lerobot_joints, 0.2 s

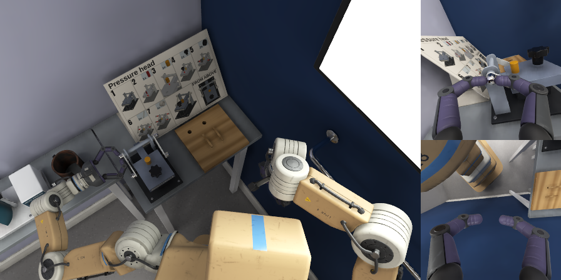R joints 154 -10 -107 83 -67 66 142, 278 2 1131, -4 0 -100, 71 71 -3, 28, tips 0 -23 130, 0 22 131. L joints 138 135 -124 91 -56 53 106, 294 502 953, 81 -59 0, -57 -78 -25, 12, tips 0 15 126, 0 -14 127. Torso joints 447. Base. Camera -39 74 2080, 39 13 -91, 31 -95 0
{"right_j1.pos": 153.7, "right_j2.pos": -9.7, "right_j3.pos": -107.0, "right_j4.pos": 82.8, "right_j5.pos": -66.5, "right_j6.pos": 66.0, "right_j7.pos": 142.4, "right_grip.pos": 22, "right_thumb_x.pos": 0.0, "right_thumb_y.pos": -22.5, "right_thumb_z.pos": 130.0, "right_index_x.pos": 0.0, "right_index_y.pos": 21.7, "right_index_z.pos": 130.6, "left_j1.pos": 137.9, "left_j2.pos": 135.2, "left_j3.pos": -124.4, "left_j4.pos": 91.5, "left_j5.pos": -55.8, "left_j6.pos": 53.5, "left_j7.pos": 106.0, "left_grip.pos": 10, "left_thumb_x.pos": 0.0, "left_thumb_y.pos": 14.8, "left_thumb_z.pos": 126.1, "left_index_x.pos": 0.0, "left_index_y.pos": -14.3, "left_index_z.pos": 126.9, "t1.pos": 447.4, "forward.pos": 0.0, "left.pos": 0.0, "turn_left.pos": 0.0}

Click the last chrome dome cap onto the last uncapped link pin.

{"right_j1.pos": 153.6, "right_j2.pos": -9.6, "right_j3.pos": -107.2, "right_j4.pos": 82.7, "right_j5.pos": -66.5, "right_j6.pos": 66.0, "right_j7.pos": 142.2, "right_grip.pos": 22, "right_thumb_x.pos": 0.0, "right_thumb_y.pos": -22.9, "right_thumb_z.pos": 129.9, "right_index_x.pos": 0.0, "right_index_y.pos": 22.1, "right_index_z.pos": 131.0, "left_j1.pos": 138.8, "left_j2.pos": 135.1, "left_j3.pos": -125.1, "left_j4.pos": 92.0, "left_j5.pos": -55.5, "left_j6.pos": 52.8, "left_j7.pos": 106.4, "left_grip.pos": 0, "left_thumb_x.pos": 0.0, "left_thumb_y.pos": 0.9, "left_thumb_z.pos": 121.3, "left_index_x.pos": 0.0, "left_index_y.pos": 9.0, "left_index_z.pos": 116.3, "t1.pos": 447.4, "forward.pos": 0.1, "left.pos": -0.1, "turn_left.pos": -0.1}
